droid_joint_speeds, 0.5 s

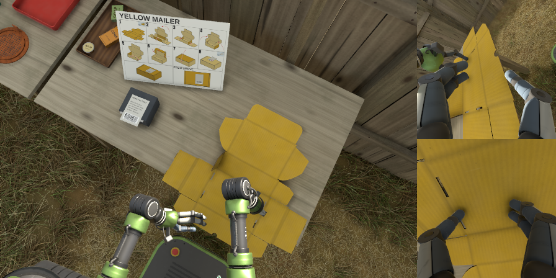R joints -30 14 75 -34 -109 -57, 492 -55 870, 7 1 -100, 14 99 2, 79, tips 0 -49 145, 12 48 147, -12 47 147. L joints 8 -24 107 29 -94 -63, 329 77 903, 30 -85 -43, -52 23 -82, 66, tips 0 43 146, 12 -40 147, -12 -41 147. Torso joints 749. Base. Camera 325 33 2179, 23 12 -96, 48 -88 0

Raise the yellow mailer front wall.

[0.00, 0.01, -0.03, 0.00, 0.02, 0.01, 0.40, 0.000, 0.000, 0.000, 0.000, 0.000, 0.000, 0.000, 0.000, 0.000, -0.02, -0.25, -0.11, 0.43, 0.99, 0.15, 0.47, 0.000, 0.000, 0.000, 0.000, 0.000, 0.000, 0.000, 0.000, 0.000, 0.000, 0.000, 0.000, 0.000]
